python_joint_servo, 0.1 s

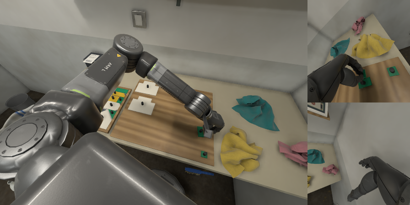R joints 159 58 -103 75 -95 115 -145, 350 -466 622, 0 0 -100, 87 -50 0, 96, tips 15 -12 123, 21 106 124, 4 106 125, -13 107 122, -28 104 102. L joints 89 22 -114 107 50 -38 52, 403 -47 66, 0 0 -100, -57 82 0, 5, tips 15 -37 124, 24 -58 126, 7 -57 125, -10 -40 60, -21 -40 54. Torso joints 367. Base. Head 33 52. Camera 57 37 602, 51 34 -79, 55 -84 0
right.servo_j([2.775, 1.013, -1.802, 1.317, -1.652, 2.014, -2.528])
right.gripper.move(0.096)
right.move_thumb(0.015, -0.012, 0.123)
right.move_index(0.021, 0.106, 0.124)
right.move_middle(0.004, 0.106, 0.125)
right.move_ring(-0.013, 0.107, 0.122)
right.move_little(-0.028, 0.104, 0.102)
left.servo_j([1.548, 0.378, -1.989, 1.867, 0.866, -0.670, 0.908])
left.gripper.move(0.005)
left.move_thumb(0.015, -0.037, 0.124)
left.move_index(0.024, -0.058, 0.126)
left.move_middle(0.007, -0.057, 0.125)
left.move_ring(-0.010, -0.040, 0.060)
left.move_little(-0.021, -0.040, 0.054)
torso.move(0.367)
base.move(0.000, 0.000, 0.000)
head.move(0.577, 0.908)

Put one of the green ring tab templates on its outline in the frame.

right.servo_j([2.776, 1.012, -1.802, 1.318, -1.651, 2.014, -2.527])
left.servo_j([1.539, 0.592, -1.987, 2.081, 0.743, -0.771, 1.017])
left.gripper.move(0.000)
left.move_thumb(0.017, -0.051, 0.119)
left.move_index(0.022, -0.051, 0.123)
left.move_middle(0.006, -0.052, 0.123)
left.move_ring(-0.010, -0.040, 0.059)
left.move_little(-0.021, -0.040, 0.053)
